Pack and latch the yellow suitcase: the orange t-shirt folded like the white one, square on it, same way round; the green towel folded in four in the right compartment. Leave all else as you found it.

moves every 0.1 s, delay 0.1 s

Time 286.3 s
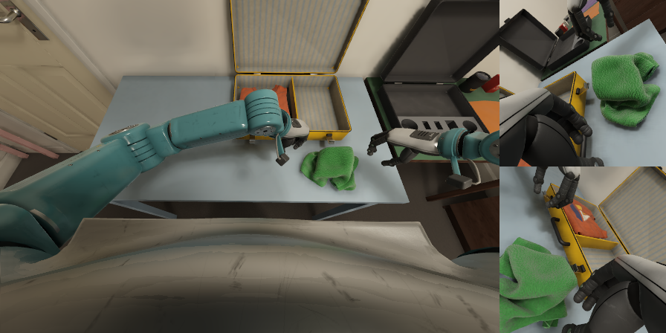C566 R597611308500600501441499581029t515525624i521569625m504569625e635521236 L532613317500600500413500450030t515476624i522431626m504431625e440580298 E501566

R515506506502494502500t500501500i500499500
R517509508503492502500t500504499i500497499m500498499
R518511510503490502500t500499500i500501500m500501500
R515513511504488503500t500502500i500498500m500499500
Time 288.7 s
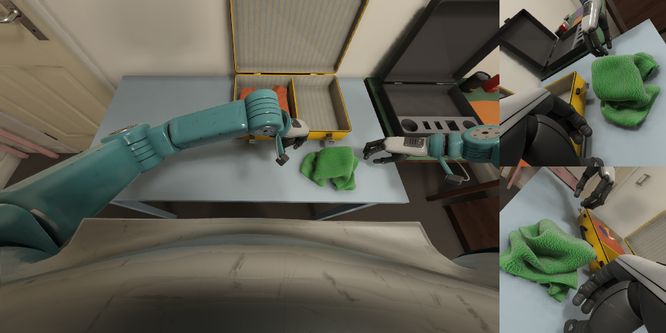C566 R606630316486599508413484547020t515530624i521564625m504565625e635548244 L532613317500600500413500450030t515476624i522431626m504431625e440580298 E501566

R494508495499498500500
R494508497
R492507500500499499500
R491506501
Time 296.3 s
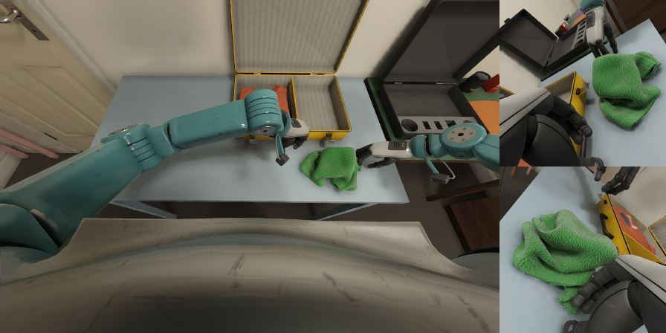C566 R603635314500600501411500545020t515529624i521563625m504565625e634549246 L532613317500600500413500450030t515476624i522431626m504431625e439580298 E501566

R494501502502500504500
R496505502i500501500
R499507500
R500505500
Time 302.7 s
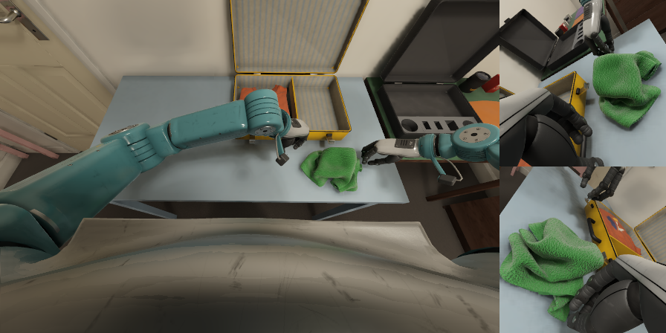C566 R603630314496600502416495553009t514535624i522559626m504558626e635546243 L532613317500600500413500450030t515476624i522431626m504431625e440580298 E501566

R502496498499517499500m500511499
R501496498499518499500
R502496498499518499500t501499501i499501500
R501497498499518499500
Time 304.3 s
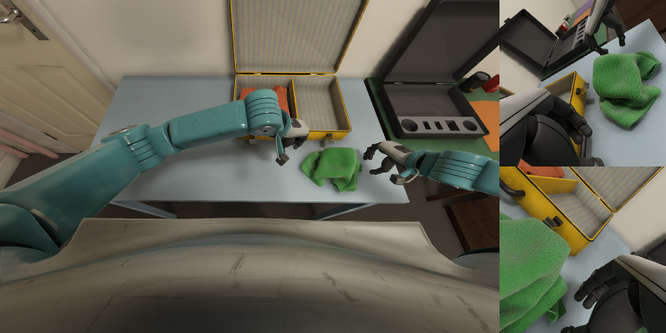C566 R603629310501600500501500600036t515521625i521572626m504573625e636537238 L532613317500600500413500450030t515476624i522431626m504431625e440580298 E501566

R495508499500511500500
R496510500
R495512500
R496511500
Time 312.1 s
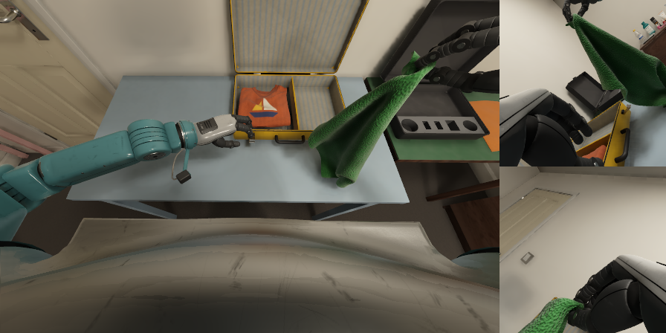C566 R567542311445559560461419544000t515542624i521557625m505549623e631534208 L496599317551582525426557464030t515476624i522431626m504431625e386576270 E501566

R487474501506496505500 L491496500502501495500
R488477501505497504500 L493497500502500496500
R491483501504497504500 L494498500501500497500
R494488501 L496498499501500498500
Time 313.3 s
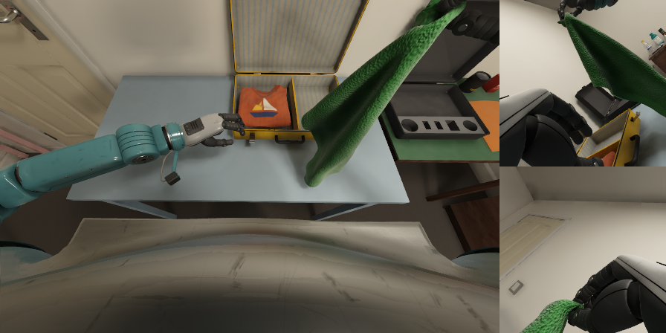C566 R559527312436547560466412532000t515542624i521557625m505549623e634538215 L491597317558576528431564467030t515476624i522431626m504431625e381572267 E501566

hold
hold
hold
hold
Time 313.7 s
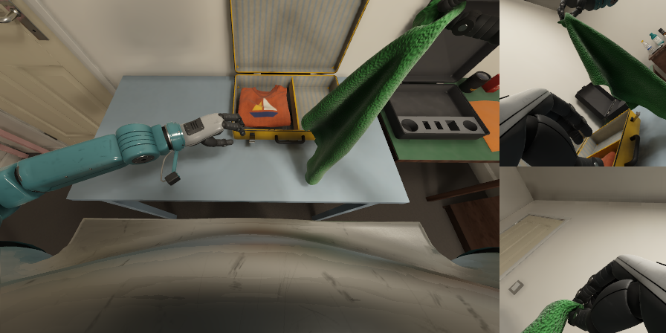C566 R559527312436547560466412532000t515542624i521557625m505549623e634538215 L491597317558576528431564467030t515476624i522431626m504431625e381572267 E501566

hold
hold
hold
hold
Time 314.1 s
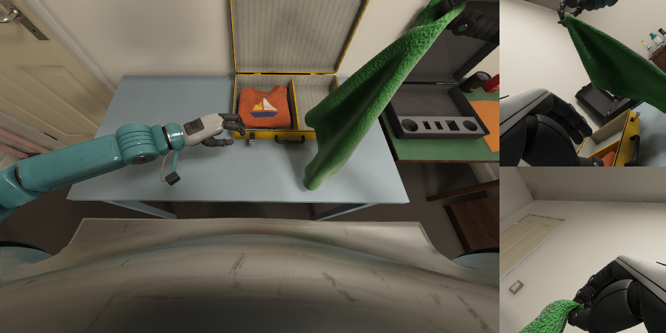C566 R559527312436547560466412532000t515542624i521557625m505549623e634538215 L491597317558576528431564467030t515476624i522431626m504431625e381572267 E501566

hold
hold
hold
hold
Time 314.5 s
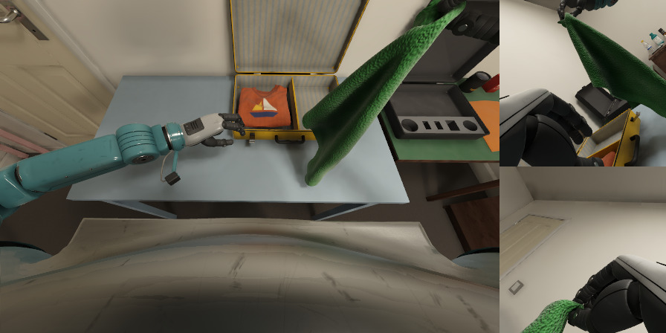C566 R559527312436547560466412532000t515542624i521557625m505549623e634538215 L491597317558576528431564467030t515476624i522431626m504431625e381572267 E501566

hold
hold
hold
hold
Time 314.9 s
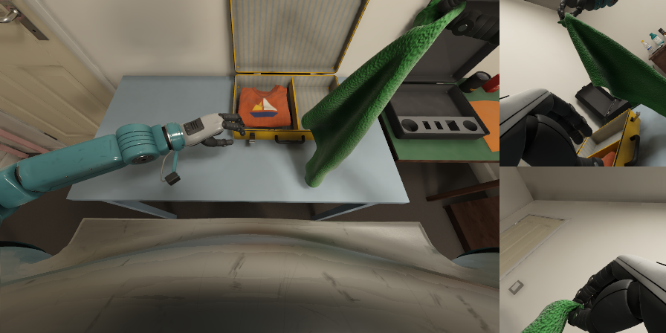C566 R559527312436547560466412532000t515542624i521557625m505549623e634538215 L491597317558577528431564467030t515476624i522431626m504431625e381572267 E501566

hold
hold
hold
hold
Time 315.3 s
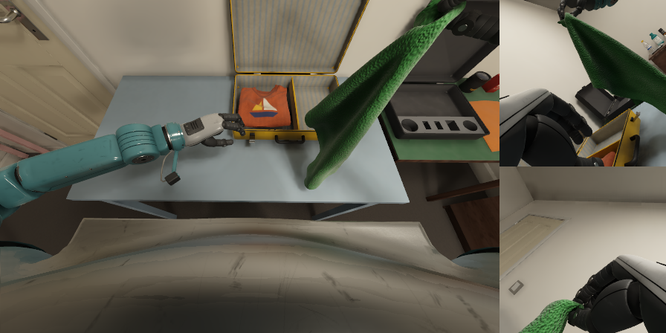C566 R559527312436547560466412532000t515542624i521557625m505549623e634538215 L491597317558577528431564467030t515476624i522431626m504431625e381572267 E501566

hold
hold
hold
hold
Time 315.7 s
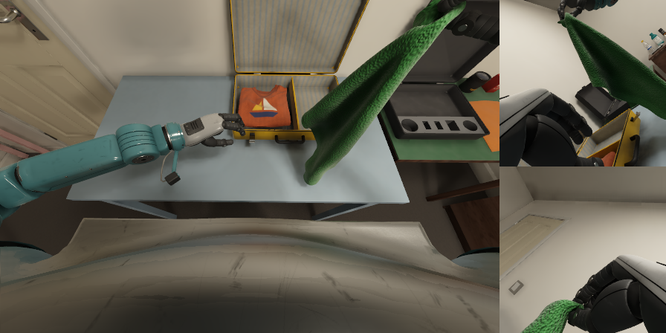C566 R559527312436547560466412532000t515542624i521557625m505549623e634538215 L491597317558577528431564467030t515476624i522431626m504431625e381572267 E501566

hold
hold
hold
hold
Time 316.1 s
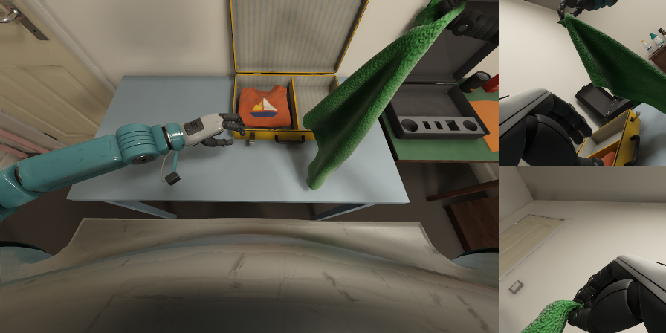C566 R559527312436547560466412532000t515542624i521557625m505549623e634538215 L491597317558577528431564467030t515476624i522431626m504431625e381572267 E501566

hold
hold
hold
hold
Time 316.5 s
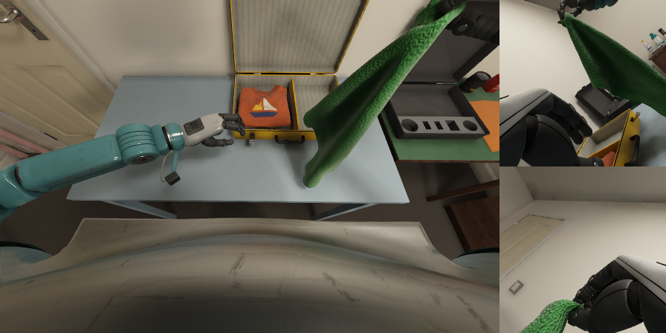C566 R559527312436547560466412532000t515542624i521557625m505549623e634538215 L491597317558577528431564467030t515476624i522431626m504431625e381572267 E501566

hold
hold
hold
hold
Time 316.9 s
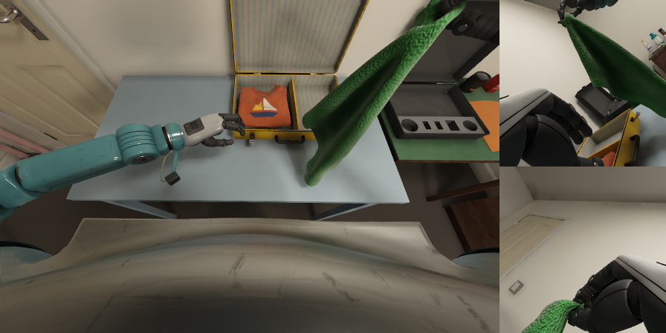C566 R559527312436547560466412532000t515542624i521557625m505549623e634538215 L491597317558577528431564467030t515476624i522431626m504431625e381572267 E501566

hold
hold
hold
hold
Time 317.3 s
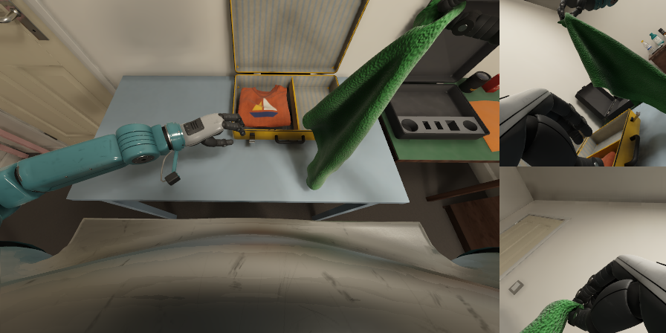C566 R559527312436547560466412532000t515542624i521557625m505549623e634538215 L491597317558577528431564467030t515476624i522431626m504431625e381572267 E501566

hold
hold
hold
hold
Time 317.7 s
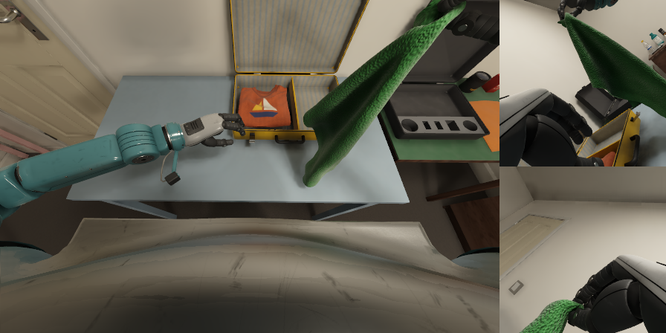C566 R559527312436547560466412532000t515542624i521557625m505549623e634538215 L491597317558577528431564467030t515476624i522431626m504431625e381572267 E501566

hold
hold
hold
hold
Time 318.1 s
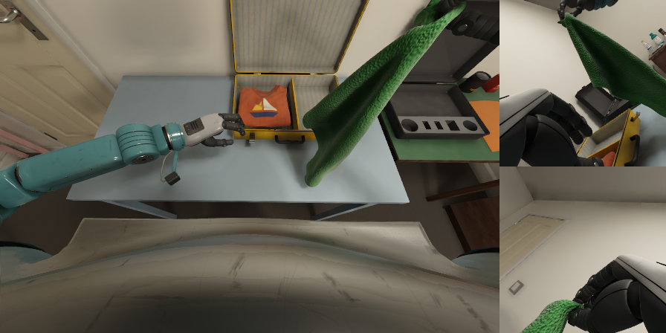C566 R559527312436547560466412532000t515542624i521557625m505549623e634538215 L491597317558577528431564467030t515476624i522431626m504431625e381572267 E501566

hold
hold
hold
hold
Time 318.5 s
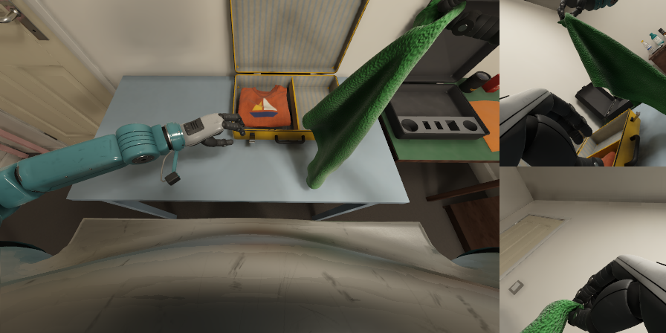C566 R559527312436547560466412532000t515542624i521557625m505549623e634538215 L491597317558577528431564467030t515476624i522431626m504431625e381572267 E501566

hold
hold
hold
hold
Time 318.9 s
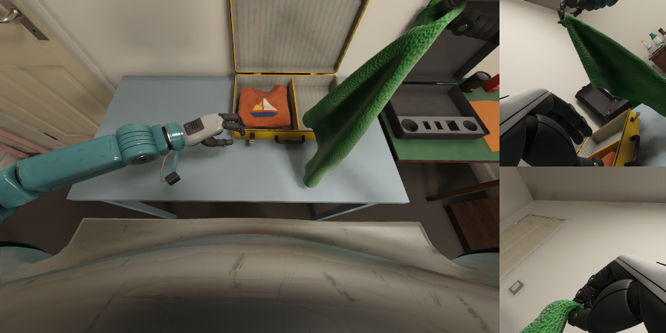C566 R559527312436547560466412532000t515542624i521557625m505549623e634538215 L491597317558577528431564467030t515476624i522431626m504431625e381572267 E501566

hold
hold
hold
hold
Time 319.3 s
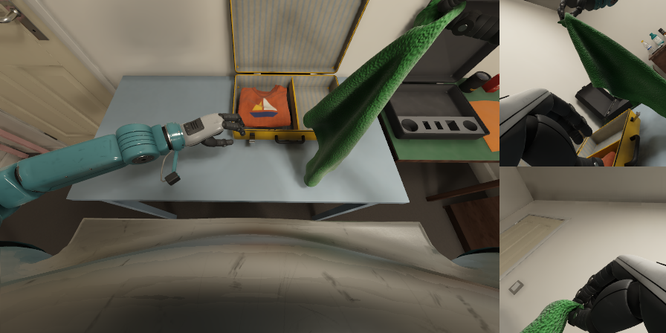C566 R559527312436547560466412532000t515542624i521557625m505549623e634538215 L491597317558577528431564467030t515476624i522431626m504431625e381572267 E501566

hold
hold
hold
hold
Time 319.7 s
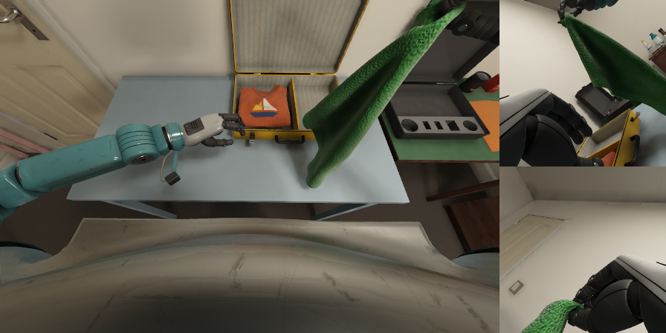C566 R559527312436547560466412532000t515542624i521557625m505549623e634538215 L491597317558577528431564467030t515476624i522431626m504431625e381572267 E501566

hold
hold
hold
hold
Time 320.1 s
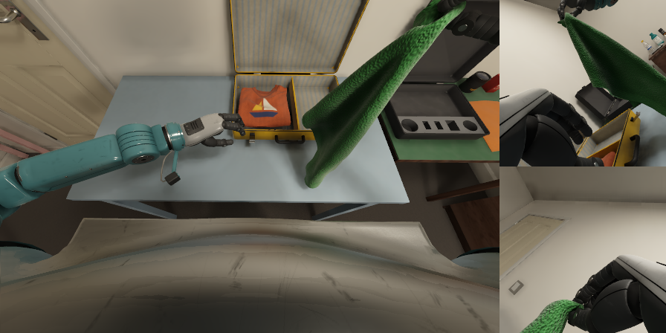C566 R559527312436547560466412532000t515542624i521557625m505549623e634538215 L491597317558577528431564467030t515476624i522431626m504431625e381572267 E501566

hold
hold
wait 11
R500500500500498500500
R499500501500495500500
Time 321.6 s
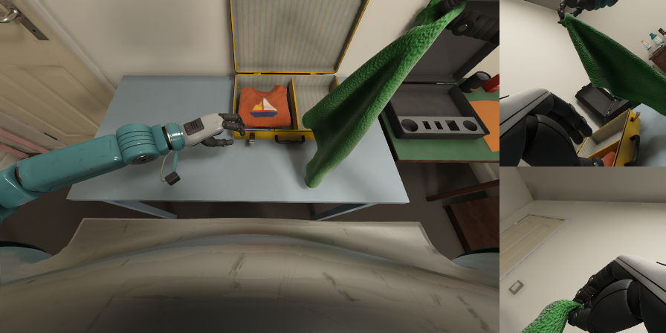C566 R559527312435547560465412532000t515542624i521557625m505549623e634538215 L491597317558577528431564467030t515476624i522431626m504431625e381572267 E501566

R499500501500492501500
R499499501500490501500
R499498501500488500500
R499498502500487500500
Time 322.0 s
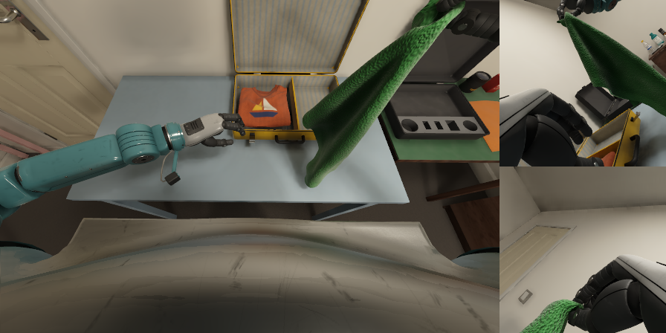C566 R559527312428547552463412528000t515542624i521557625m505549623e634538219 L491597317558577528431564467030t515476624i522431626m504431625e381572267 E501566

R498499503500486500500
R498499502500485500500
R498499502500485500500
R498498502500485500500
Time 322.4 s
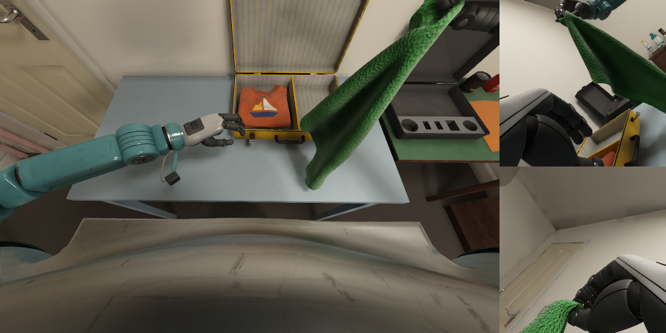C566 R558526312419547536457412519000t515542624i521557625m505549623e636536227 L491597317558577528431564467030t515476624i522431626m504431625e381572267 E501566

R498498502500486500500
R498499503500486500500
R497499503500486500500
R497499502500485500500
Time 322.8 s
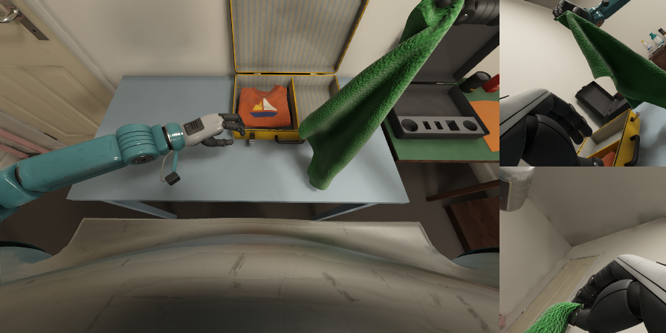C566 R557526312414547518454412510000t515542624i521556625m505549623e636535238 L491597317558577528431564467030t515476624i522431626m504431625e381572267 E501566

R497498502500485500500
R497499502500486500500
R497499503500486500500
R497499503500485500500e493494529
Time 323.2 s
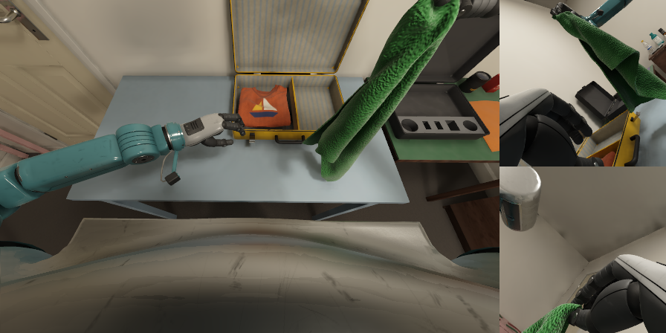C566 R555525312412547500453412500000t515542624i521556625m505549623e635534250 L491597317558577528431564467030t515476624i522431626m504431625e381572267 E501566

R497498503500485500500
R497498502500486500500
R497499502500486500500
R497499502500485500500
